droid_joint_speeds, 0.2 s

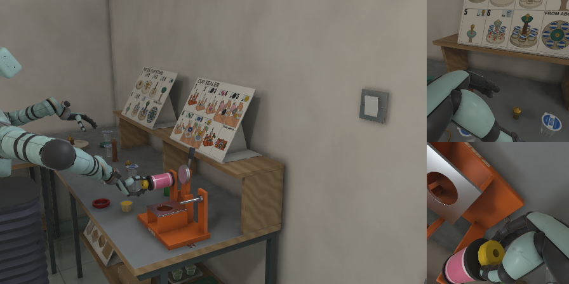R joints 57 89 -75 129 25 -54 -64, 516 -320 148, 100 -2 0, 1 14 -99, 31, tips 10 16 104, 18 59 105, 4 59 105. L joints 26 71 -7 136 66 -88 137, 489 264 253, 46 -54 -70, -77 -64 0, 76, tips 13 5 104, 18 -83 106, 3 -84 105. Torso joints 227. Base. Camera -50 -1712 731, 51 81 -27, 85 -53 0

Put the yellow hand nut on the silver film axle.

[-1.12, 0.19, 0.99, -0.35, -1.63, 1.96, 1.69, 0.81, 0.006, -0.004, 0.000, -0.002, 0.005, 0.002, 0.000, 0.000, 0.000, 0.00, 0.00, 0.00, 0.00, 0.00, 0.00, 0.00, 0.05, 0.000, 0.000, 0.000, 0.000, 0.000, 0.000, 0.000, 0.000, 0.000, 0.000, 0.000, 0.000, 0.00]
